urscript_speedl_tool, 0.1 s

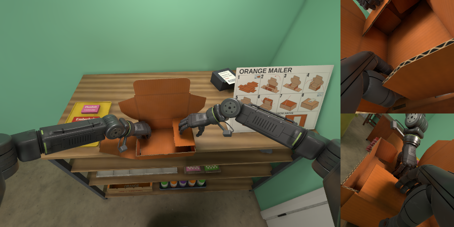R 81 543 357, -21 98 1, -98 -21 8, 58, tips 12 4 105, 17 76 105, 3 73 104, -10 75 102, -23 76 91. L -115 616 383, 0 98 18, -91 8 -40, 0, tips 11 -34 103, 17 -44 104, 2 -43 104, -10 -43 102, -24 -42 92. Base. Head -3 49. Camera 631, 0 76 65, 100 0 0

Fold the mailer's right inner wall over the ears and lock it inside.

speedl(in_tool([0.001, 0.010, 0.049, 0.14, 0.00, -0.17]), a=5) # right
rq_move(64) # right
set_thumb([0.000, 0.000, 0.000]) # right
set_index([0.000, -0.018, 0.001]) # right
set_middle([0.000, 0.000, 0.000]) # right
set_ring([0.000, 0.000, 0.000]) # right
set_little([0.000, 0.000, 0.000]) # right
speedl(in_tool([0.000, 0.003, -0.001, 0.00, 0.00, 0.00]), a=5) # left
rq_move(255) # left
set_thumb([0.000, 0.000, 0.000]) # left
set_index([0.000, 0.000, 0.000]) # left
set_middle([0.000, 0.000, 0.000]) # left
set_ring([0.000, 0.000, 0.000]) # left
set_little([0.000, 0.000, 0.000]) # left
set_base([0.000, 0.000, 0.00])
set_head([0.00, 0.00])
